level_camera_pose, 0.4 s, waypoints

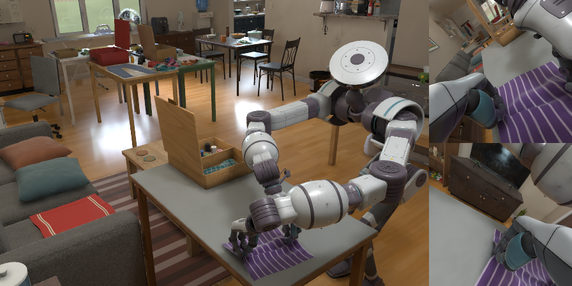R 249 876 1152, 1 100 0, 49 0 -87, 0, tips 21 54 151, 30 66 154, 7 66 153. L 83 876 1070, -1 100 0, 58 0 -81, 0, tips 21 -54 150, 30 -67 153, 6 -67 153. Base. Camera 915, -1 40 92, 100 3 0
R562719538501600500549500413000t500500500i500500500m500500500 L521719517499600500558500419000t500500500i500500500m500500500 B500500500

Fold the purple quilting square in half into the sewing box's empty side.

R562717538t502510496i499490496m500498499 L520716517t501492497i499507497m500502499
